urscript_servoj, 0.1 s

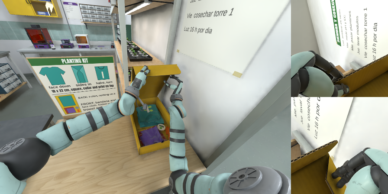R joints 24 1 31 116 -9 -13 88, 534 -417 1166, 93 16 34, 2 -92 38, 37, tips 4 4 104, 17 57 108, 2 49 105. L joints 87 7 -70 68 -66 -47 148, 537 -269 1213, 65 -76 0, 14 13 -98, 0, tips 12 -37 103, 16 -47 104, 3 -49 103. Torso joints 259. Base. Head -27 30. Camera 131 -42 1402, 71 -39 -58, -45 -89 5
servoj([0.4269, 0.0120, 0.5411, 2.0215, -0.1524, -0.2194, 1.5382]) # right
rq_move(139) # right
set_thumb([0.004, 0.004, 0.104]) # right
set_index([0.017, 0.057, 0.108]) # right
set_middle([0.002, 0.049, 0.105]) # right
servoj([1.5241, 0.1155, -1.2223, 1.1817, -1.1525, -0.8247, 2.5864]) # left
rq_move(255) # left
set_thumb([0.012, -0.037, 0.103]) # left
set_index([0.016, -0.047, 0.104]) # left
set_middle([0.003, -0.049, 0.103]) # left
set_torso([0.259])
set_base([0.000, 0.000, 0.0000])
set_head([-0.4687, 0.5247])

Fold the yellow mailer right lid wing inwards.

servoj([0.4431, 0.0122, 0.5313, 2.0040, -0.1558, -0.2065, 1.5327]) # right
rq_move(148) # right
set_thumb([0.004, 0.003, 0.104]) # right
set_index([0.017, 0.054, 0.109]) # right
set_middle([0.003, 0.047, 0.105]) # right
servoj([1.5265, 0.1107, -1.2238, 1.1755, -1.1507, -0.8208, 2.5848]) # left
set_thumb([0.017, -0.065, 0.086]) # left
set_index([0.017, -0.028, 0.095]) # left
set_middle([0.004, -0.042, 0.100]) # left
set_base([0.000, 0.000, 0.0005])
